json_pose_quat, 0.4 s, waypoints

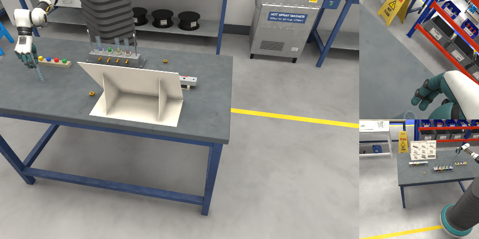R 486 -691 962, 0 1 -100, 76 -64 -1, 28, tips 15 25 124, 24 68 125, 7 68 125, -10 40 66, -21 39 59. Base. Camera 1795 -829 1663, -53 46 -71, 65 76 1
{"arm": {"position": [0.486, -0.691, 0.962], "rotation": [0.004, -0.907, -0.422, -0.001], "gripper": 0.028, "thumb": [0.015, 0.025, 0.124], "index": [0.024, 0.068, 0.125], "middle": [0.007, 0.068, 0.125], "ring": [-0.010, 0.040, 0.066], "little": [-0.021, 0.039, 0.059]}, "base": [0.000, 0.000, 0.000]}

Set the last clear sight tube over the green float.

{"arm": {"position": [0.486, -0.691, 0.937], "rotation": [0.001, -0.906, -0.422, 0.002], "thumb": [0.015, 0.026, 0.124], "ring": [-0.010, 0.040, 0.065]}}
